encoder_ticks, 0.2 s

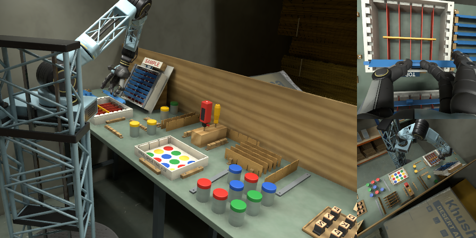R joints 42 50 45 101 -18 56 -38, 670 -38 120, -21 31 -93, 71 70 8, 17, tips 0 -22 175, 30 95 176, 0 18 178, -30 101 174. Torso joints 564. Base. Camera -1079 -597 672, 93 7 -37, 10 -99 6
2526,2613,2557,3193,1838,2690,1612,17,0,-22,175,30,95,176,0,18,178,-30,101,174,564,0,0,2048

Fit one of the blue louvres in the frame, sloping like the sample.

2536,2620,2547,3206,1832,2678,1602,2,0,-13,172,30,95,176,0,5,173,-30,107,170,564,0,0,2048
